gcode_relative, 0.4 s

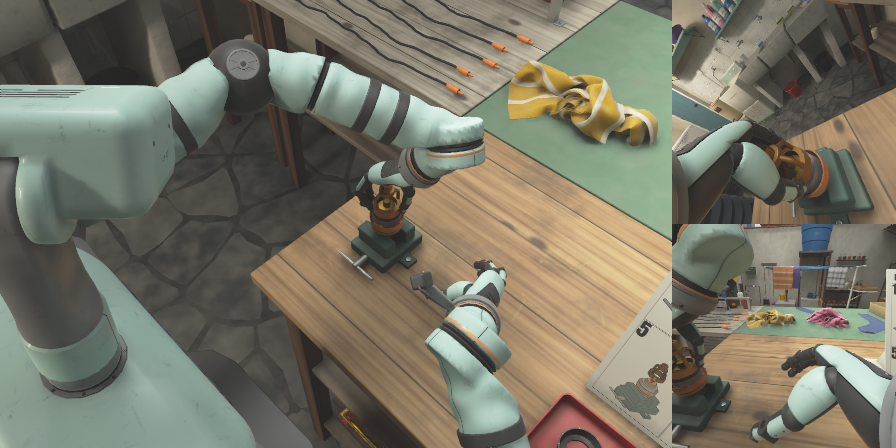R 473 -83 130, 18 68 -71, 96 -26 0, 72, tips 12 -3 104, 18 81 105, 4 81 105. L 521 96 113, 0 0 -100, 40 -92 0, 38, tips 14 -15 104, 18 -66 105, 3 -64 105. Base. Camera 62 -326 839, 40 48 -78, 72 -69 -6

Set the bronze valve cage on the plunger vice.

T1 G91 G1 X0.0 Y0.0 Z0.0 A0.0 B0.0 C0.0 S71.8
T2 G91 G1 X-1.3 Y2.6 Z-0.4 A-0.2 B0.0 C-46.7 S22.7
